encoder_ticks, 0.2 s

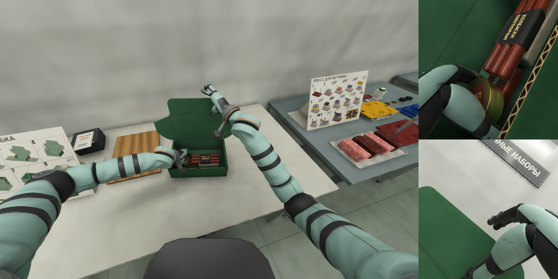R joints 39 13 -22 103 20 -40 28, 593 6 1102, 71 44 -55, 47 29 83, 81, tips 13 -11 103, 18 87 105, 3 90 105. L joints 51 46 -69 99 44 -61 74, 504 122 813, 3 -1 -100, -94 34 -3, 81, tips 13 11 103, 18 -89 104, 4 -88 105. Torso joints 283. Base. Head 0 43. Camera 119 1 1410, 67 0 -74, 0 -100 0
2497,2197,1797,3225,2280,1595,2362,81,13,-11,103,18,87,105,3,90,105,2632,2569,1261,3172,2550,1355,2890,81,13,11,103,18,-89,104,4,-88,105,283,0,0,2048,2047,2537

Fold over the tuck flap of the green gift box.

2496,2179,1789,3155,2231,1699,2332,81,13,-11,103,18,88,105,3,90,106,2633,2566,1259,3163,2557,1359,2885,81,12,10,103,17,-89,104,4,-91,106,282,0,0,2048,2046,2537
